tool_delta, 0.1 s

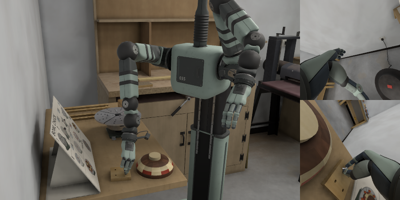R -92 621 966, -26 96 -4, 16 0 -99, 1, tips 13 29 104, 14 48 106, 5 37 59, -8 34 52. L 259 336 805, 1 100 0, 52 0 86, 81, tips 13 31 88, 18 -110 90, 4 -111 90, -11 -111 88. Base. Camera 654, 0 32 95, 100 -1 0

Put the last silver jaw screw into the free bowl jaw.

R500500500500500500499t501506498i501494498m500500499r500501498 L500500500500500500500t500500500i500500500m500501500r500500500 B500500500
